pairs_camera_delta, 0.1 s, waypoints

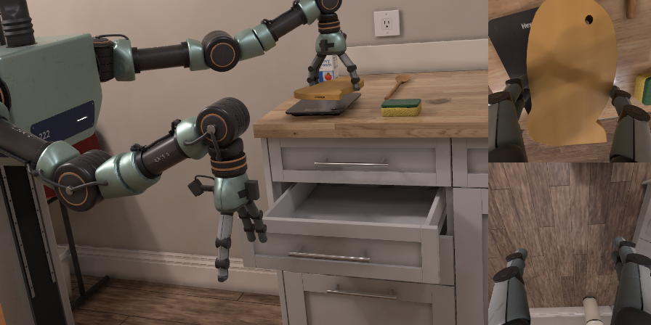R -6 156 1138, 12 95 30, 40 -32 86, 126, tips 0 -75 146, 12 74 147, -12 74 147. L 252 -219 1836, 13 93 33, 79 10 -61, 119, tips 0 68 146, 12 -66 147, -12 -69 147. Camera 1362, -12 -95 -30

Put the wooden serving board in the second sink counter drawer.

R: position x=-1 y=+0 z=+0 rotation rx=+0.0 ry=+0.0 rz=-0.1 | L: position x=+8 y=+19 z=-65 rotation rx=+2.6 ry=+16.4 rz=+3.5 grip=-15 thumb thumb_x=+0 thumb_y=-25 thumb_z=+4 index index_x=+0 index_y=+17 index_z=+3 middle middle_x=+0 middle_y=+19 middle_z=+4
